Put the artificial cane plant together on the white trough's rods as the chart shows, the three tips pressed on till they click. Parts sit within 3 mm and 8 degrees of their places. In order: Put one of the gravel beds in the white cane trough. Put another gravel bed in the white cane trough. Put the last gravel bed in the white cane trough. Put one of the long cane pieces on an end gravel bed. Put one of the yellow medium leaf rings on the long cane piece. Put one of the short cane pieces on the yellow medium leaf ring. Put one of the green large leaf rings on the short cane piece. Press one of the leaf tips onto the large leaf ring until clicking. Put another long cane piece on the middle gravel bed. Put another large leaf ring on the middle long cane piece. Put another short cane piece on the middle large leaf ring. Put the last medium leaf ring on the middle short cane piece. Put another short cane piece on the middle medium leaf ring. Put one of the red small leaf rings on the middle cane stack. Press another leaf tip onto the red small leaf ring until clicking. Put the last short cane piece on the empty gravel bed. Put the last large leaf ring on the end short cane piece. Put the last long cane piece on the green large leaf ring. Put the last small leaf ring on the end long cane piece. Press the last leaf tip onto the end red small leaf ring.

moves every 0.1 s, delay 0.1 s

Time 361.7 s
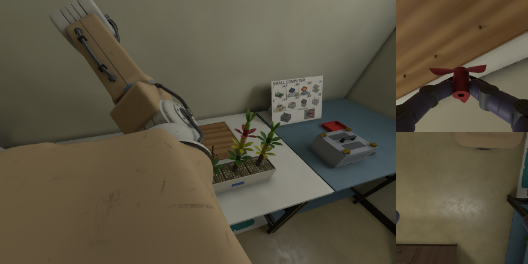C540 R594576204500600500478500598126t500426646i500574647e578501154 L462615405522587545410500544011t500513645i500486646e441505344 E577540

L518485481500529499500
L519485481500529499500
L519486482500528500500
L519486482500528500500
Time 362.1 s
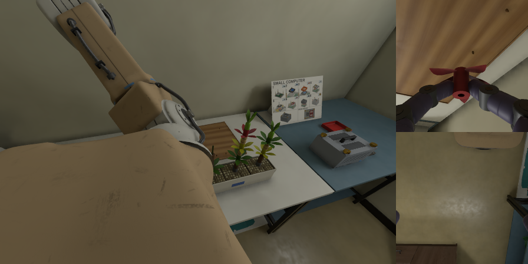C540 R595576204500600500478500598126t500426646i500574647e578501154 L471609396539587531439499579011t500513645i500486646e442501341 E577540

L519485482500529499500
L519485482500529499500
L520485482500529499500
L519486482499529500500
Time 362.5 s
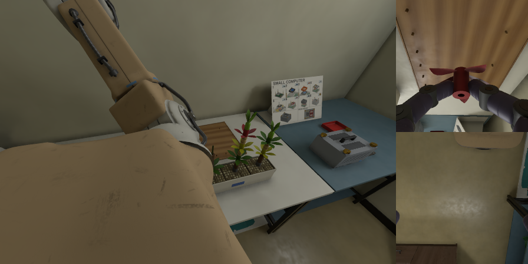C540 R594576204500600500478500598126t500426646i500574647e578501154 L480603388548587513476499597011t500513645i500486646e446497342 E577540

L519485482499529500500
L519484482500529500500
L518483482500528499500
L517482481499529499500
